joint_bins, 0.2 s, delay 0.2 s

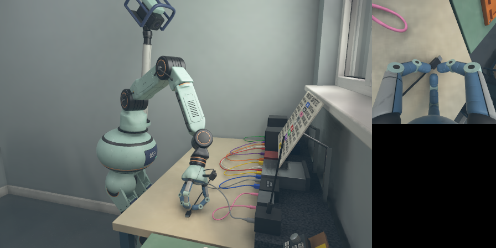R joints 33 53 88 116 -29 -2, 434 -456 16, -3 -58 -82, -89 -36 28, 15, tips 0 -15 133, 13 7 133, -14 8 133. Torso joints 286. Base. Camera 692 -1206 487, -32 92 -21, 95 32 -3

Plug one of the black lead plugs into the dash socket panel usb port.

128 130 127 127 128 130 8 128 132 128 124 126 128 132 126 128 128 128 128 128
